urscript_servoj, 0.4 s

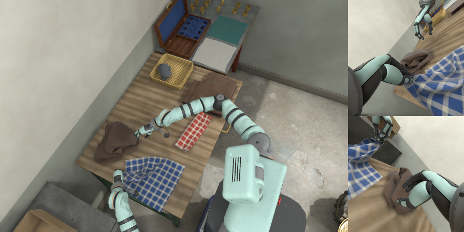R joints 78 54 -64 85 80 -36 24, 672 -111 908, 26 21 -94, 73 59 34, 28, tips 11 19 104, 18 60 106, 2 58 104. L joints 62 46 -36 85 87 -53 3, 661 118 918, 27 -27 -93, -63 67 -38, 0, tips 12 -34 105, 18 -38 104, 4 -39 105. Torso joints 184. Base. Camera 196 309 2148, 26 -43 -86, -89 -45 -5
servoj([1.3643, 0.9497, -1.1240, 1.4865, 1.3914, -0.6254, 0.4108]) # right
rq_move(168) # right
set_thumb([0.011, 0.019, 0.104]) # right
set_index([0.018, 0.060, 0.106]) # right
set_middle([0.002, 0.058, 0.104]) # right
servoj([1.0896, 0.8108, -0.6233, 1.4882, 1.5269, -0.9224, 0.0592]) # left
rq_move(255) # left
set_thumb([0.012, -0.034, 0.105]) # left
set_index([0.018, -0.038, 0.104]) # left
set_middle([0.004, -0.039, 0.105]) # left
set_torso([0.184])
set_base([0.000, 0.000, 0.0000])

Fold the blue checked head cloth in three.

servoj([1.4279, 0.9134, -1.1630, 1.5339, 1.3720, -0.7920, 0.6037]) # right
rq_move(151) # right
set_thumb([0.011, 0.016, 0.104]) # right
set_index([0.018, 0.062, 0.106]) # right
set_middle([0.003, 0.062, 0.105]) # right
servoj([1.0811, 0.8981, -0.6038, 1.5574, 1.7938, -1.0671, -0.0809]) # left
set_thumb([0.017, -0.068, 0.085]) # left
set_index([0.014, -0.018, 0.091]) # left
set_middle([0.005, -0.027, 0.098]) # left
